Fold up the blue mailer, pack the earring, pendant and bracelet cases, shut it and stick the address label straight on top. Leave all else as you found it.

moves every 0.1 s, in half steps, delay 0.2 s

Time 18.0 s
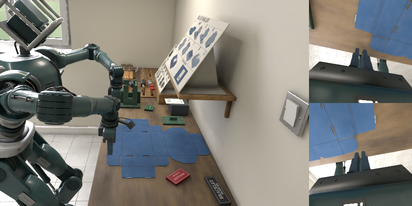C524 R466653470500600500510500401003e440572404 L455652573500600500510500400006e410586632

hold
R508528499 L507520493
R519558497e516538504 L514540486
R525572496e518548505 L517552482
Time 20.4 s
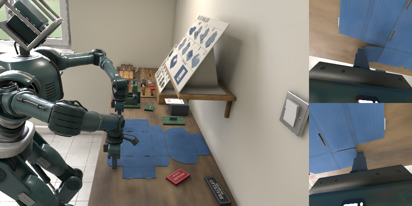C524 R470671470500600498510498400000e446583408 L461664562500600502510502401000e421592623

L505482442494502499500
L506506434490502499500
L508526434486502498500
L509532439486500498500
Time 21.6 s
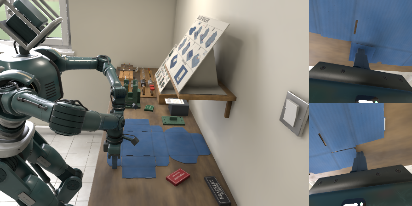C524 R470671471501600498509498400000e446583409 L463670537502599486509486401000e430598612

R498482524
R500468524
R499454532
R498448538
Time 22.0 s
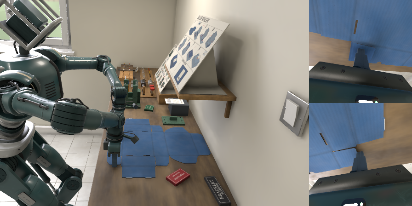C524 R470669472500600497510497401000e447582410 L463670538502599487509487401000e430598612

R499450548
R498462556
R496484564508500499500e521488537
R496510570512502500500e524498542
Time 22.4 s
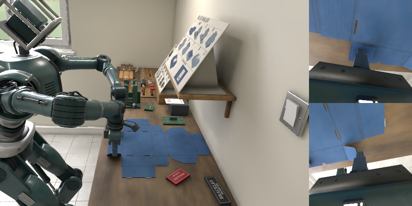C524 R469658478500600498510498400000e447578411 L463670538502599487509487401000e430598612

R496530568514500502500e525516538
R497534562514500502500
R498542552516500502500
R498546538514500502500
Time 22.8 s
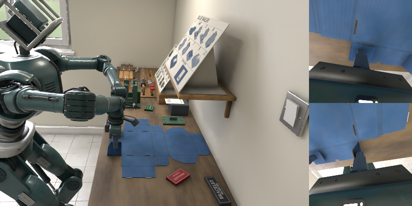C524 R468660492499600506509506401000e452577420 L463670538502599486509486401000e430598612

R501542520510500501500
R501530508504500501500 L499518496
R503500496496500499500 L498494498504500503500
R503468490492500499500 L498466502508500501500
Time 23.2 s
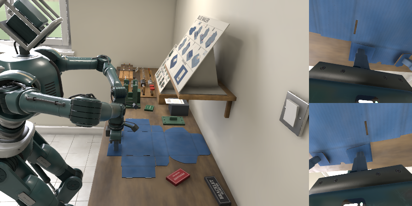C524 R467669499498599514509514401000e455584424 L463670538502599486509486401000e430598612

R503442482486500498500 L499436510512500502500
R501430478484500498500e493448505 L497424520516500502500
R502432476486500498500 L496428524514500502500
R508440473488500498500 L500438526510500500500
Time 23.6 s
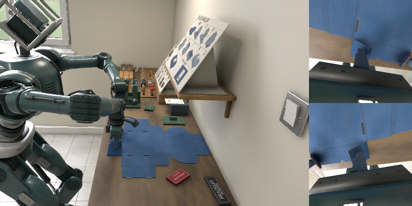C524 R468661497499600507509507401000e455580424 L463661539500600493509493401000e431593611

R527460470494500497500 L521460535507500497500
R553484468499500494500 L544484543503500494500
R576500463499500492500 L569498551501500492500
R593504459500500490500 L584502557501500490500e495500507
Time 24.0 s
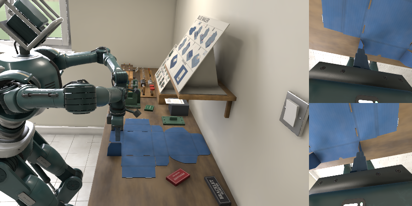C524 R472650491502600501509500400000e452572422 L466650546502600500509500400000e430586612

R599508462501500490500 L590508558501500490500
R600514464501500490500 L591512554500500490500
R602516467501500490500 L592514550500500490500
R602516469500500490500 L594514550501500490500
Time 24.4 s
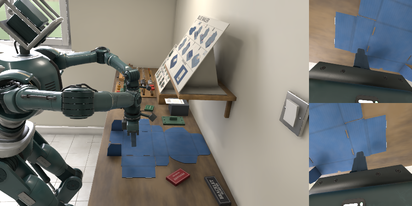C524 R491651482508600501509500400000e451575419 L484651558508600501509500400000e429586614

R604516469500500490500 L595516553502500488500
R598518470502500488500e516518527 L588518548502500488500
R568530480502500488500 L562530534501500490500
R534538491500500490500 L532538515501500490500
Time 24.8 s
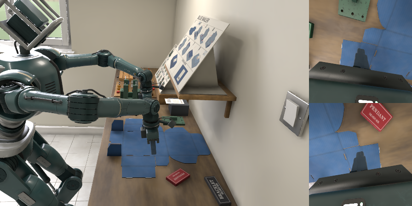C524 R513654475515599501509500400000e454580422 L504655569515599501509500400000e432589610

R512528500 L512528504
hold
R498502500500500498500 L500502498
R498500500
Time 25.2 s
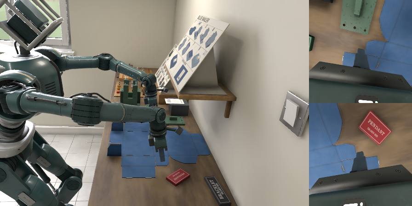C524 R520660474520598501509500400000e455583425 L510660572520598502509500400000e433593607

hold
hold
R502530502 L503530494
R503556505 L505556491
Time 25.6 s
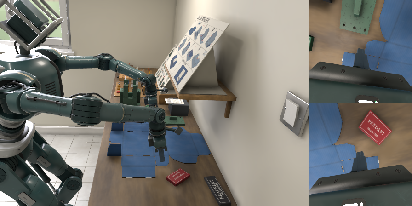C524 R520660474521598501509500400000e455583424 L510660572520598502509500400000e433594607

R503556505 L505556491
R501536504 L503536494
R498522502 L500522498
R500516502 L501514496
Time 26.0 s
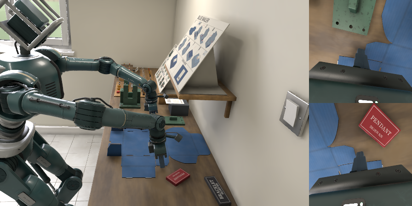C524 R521669474521598502509500400000e457588427 L511670570520598502509500400000e435598604

R499510508 L502506484
R498510514 L504504474
L504500474
L502494486
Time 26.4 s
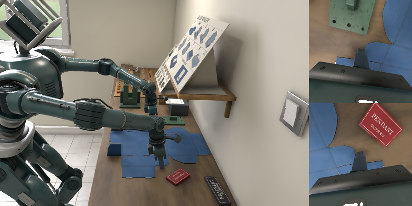C524 R521670475521598501508499400000e457589427 L511672568520598502509500400000e435600603

L502480488
L502466484
L504456476e505470495
L503450468
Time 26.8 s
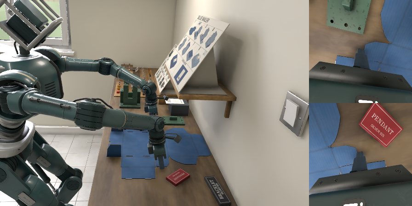C524 R521670475521598500508498400000e457589428 L511669567520598503509501400000e436599602

L504452458
L503462452
L507482442494502499500
L508504434490502499500
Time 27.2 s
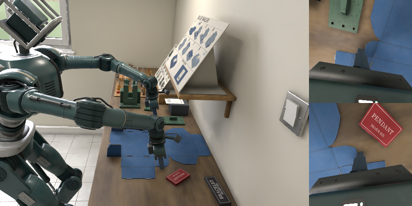C524 R521670475521598500508498400000e457588428 L512659561521598503509501400000e437593600

L507522436488500498500
L507534438486500500500
L507544451486500500500
L506550462486500498500
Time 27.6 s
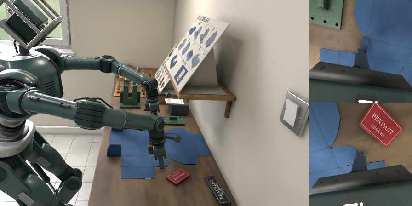C524 R521670475521598500508498400000e457588428 L513660548521598496508494401000e439593594

L503544480
R498510514 L503536492
R499510522 L503528496
R498510528 L502522500
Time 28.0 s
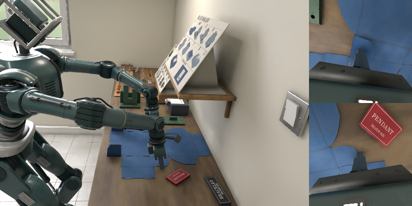C524 R521670475521598500508498400000e457588428 L513669541522597489508486401000e440600590

R498506530
R498500528
R498486528 L500520498498500502500
R498470528
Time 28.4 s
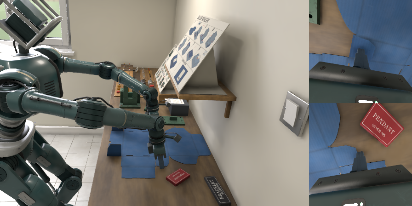C524 R521670476521598499508497400000e458588429 L514670541522597489508487401000e440601589

R497454534
R496450542
R497454550
R495464558
